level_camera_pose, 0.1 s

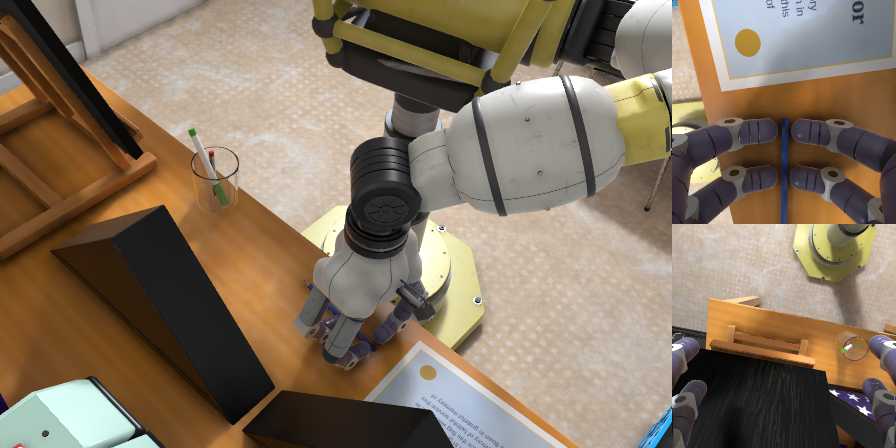R -286 609 1077, 0 100 0, 87 0 -50, 202, tips 29 -117 235, 29 116 235, -29 116 235, -29 -116 235. L 108 979 632, 0 100 0, -75 0 -66, 14, tips 29 20 210, 29 -20 210, -29 -20 210, -29 19 210. Camera 977, 6 75 66, 100 -8 0
R428652519500600500587500450202t500500500i500500500m500500500r500500500 L527745408500600500425500434014t500500500i500500500m500500500r500500500

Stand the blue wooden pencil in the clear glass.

L527745408500600500425500434007t500494500i500505500m500505500r500495500
